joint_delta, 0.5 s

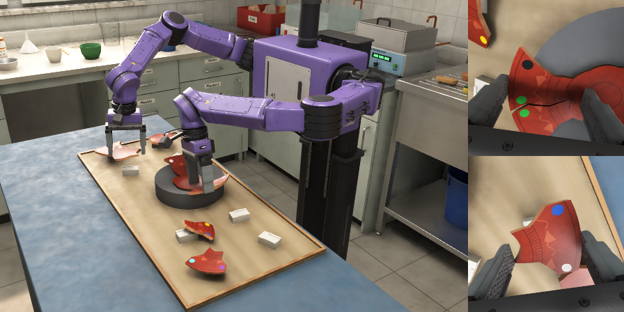R joints 117 27 52 79 92 85 -49, 593 -178 84, 4 -3 -100, 90 -43 4, 83. L joints 95 25 84 92 -53 -120 -83, 511 95 67, 4 24 -97, -17 -96 -24, 90. Torso joints 720. Base. Camera 1079 984 672, -54 -71 -44, -80 60 1

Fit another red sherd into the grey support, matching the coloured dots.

R517496502504500514522494 L543523495523522508594500 T501 B500500500
